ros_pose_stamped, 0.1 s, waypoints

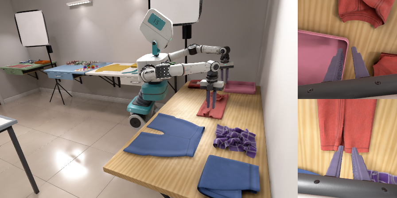R 483 -342 854, 0 0 -100, 95 -31 0, 22. L 608 126 868, 5 -1 -100, -99 -10 -5, 22. Base. Camera 416 -1455 1369, -27 89 -38, 96 26 -8
right_pose: {position: {x: 0.4827, y: -0.3423, z: 0.8544}, orientation: {x: 0.811, y: 0.586, z: 0.002, w: 0.001}}
right_gripper: {position: 0.0216}
left_pose: {position: {x: 0.6083, y: 0.1260, z: 0.8684}, orientation: {x: -0.741, y: 0.671, z: -0.021, w: 0.015}}
left_gripper: {position: 0.0223}
base: {forward: 0.0000, left: 0.0000, turn_left: 0.000}

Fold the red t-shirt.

right_pose: {position: {x: 0.4791, y: -0.3481, z: 0.8545}, orientation: {x: 0.811, y: 0.585, z: 0.000, w: 0.001}}
left_pose: {position: {x: 0.6096, y: 0.1190, z: 0.8686}, orientation: {x: -0.738, y: 0.674, z: -0.021, w: 0.015}}
base: {forward: 0.0000, left: 0.0000, turn_left: 0.002}
